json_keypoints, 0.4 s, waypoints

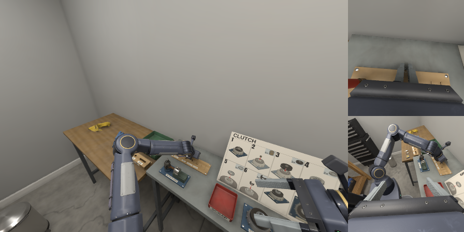R 310 -58 1226, -3 84 -54, 98 -8 -17, 110. L 649 239 926, 65 -4 -76, -7 -100 0, 9. Base. Camera 51 48 1553, 76 46 -46, 52 -86 0
{"right": {"points": [313.3, -158.5, 1291.0, 246.2, -52.7, 1237.0, 373.9, -62.8, 1214.9]}, "left": {"points": [571.8, 244.4, 1017.9, 648.3, 224.6, 926.4, 650.2, 254.0, 926.4]}, "base": [0.0, 0.0, 0.000]}

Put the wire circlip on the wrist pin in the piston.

{"right": {"points": [313.4, -158.5, 1291.0, 246.3, -52.7, 1236.9, 374.0, -62.8, 1214.9]}, "left": {"points": [526.1, 249.3, 1068.6, 602.7, 229.6, 977.2, 604.6, 259.0, 977.2]}}
